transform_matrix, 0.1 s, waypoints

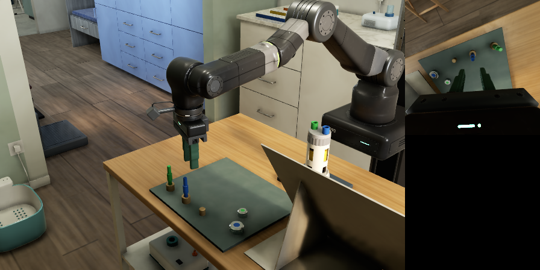R 800 -33 132, 0 0 -100, -26 -97 0, 33. Base. Camera 1340 752 680, -53 -72 -45, -80 60 -3
matrix: 0.966 -0.259 -0.005 0.800 -0.259 -0.966 0.002 -0.033 -0.005 0.000 -1.000 0.132; gripper: 0.033
base: 0.000 0.000 0.000

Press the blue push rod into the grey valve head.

matrix: 0.985 -0.174 0.002 0.817 -0.174 -0.985 0.004 -0.040 0.002 -0.004 -1.000 0.122
